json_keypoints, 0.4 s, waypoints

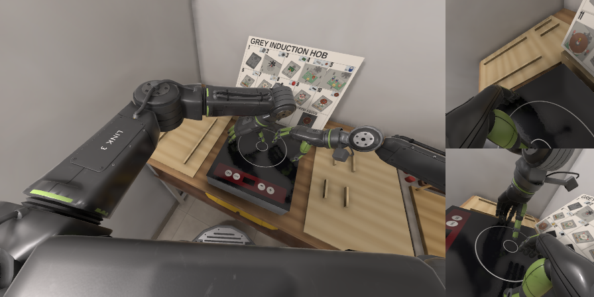R 418 -212 103, 1 34 -94, 70 67 25, 74, tips 16 2 124, 21 91 125, 4 92 125, -12 93 122, -28 93 108. L 468 -78 103, 3 -20 -98, -29 -94 18, 96, tips 15 12 123, 21 -104 125, 4 -104 124, -12 -107 122, -28 -104 102. Base. Head 3 55. Camera 91 1 558, 58 3 -82, 5 -100 0
{"right": {"points": [416.7, -252.9, 216.0, 384.8, -243.7, 91.3, 451.0, -180.6, 114.8], "thumb": [15.8, 2.1, 124.2], "index": [20.9, 91.4, 125.5], "middle": [4.0, 91.8, 125.2], "ring": [-12.2, 92.8, 121.5], "little": [-27.7, 93.3, 107.7]}, "left": {"points": [463.8, -54.3, 220.1, 451.0, -132.7, 113.1, 484.3, -23.6, 92.0], "thumb": [14.8, 12.2, 123.0], "index": [21.2, -104.2, 124.7], "middle": [4.4, -104.5, 124.3], "ring": [-12.1, -106.9, 121.9], "little": [-27.7, -104.2, 102.3]}, "base": [0.0, 0.0, 0.000], "head": [0.048, 0.957]}

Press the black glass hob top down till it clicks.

{"right": {"points": [418.4, -252.3, 214.2, 386.5, -242.9, 89.6, 452.9, -179.8, 113.3], "thumb": [14.5, 2.1, 124.2], "index": [20.8, 91.6, 125.4], "middle": [4.0, 92.0, 125.2], "ring": [-12.2, 92.6, 121.6], "little": [-27.4, 93.3, 107.7]}, "left": {"points": [467.0, -54.8, 218.5, 453.7, -134.0, 112.1, 486.7, -25.1, 90.0], "thumb": [14.9, 12.2, 123.2], "index": [21.2, -105.8, 124.2], "middle": [4.3, -107.6, 125.5], "ring": [-12.0, -107.1, 121.8], "little": [-27.6, -104.4, 102.4]}}
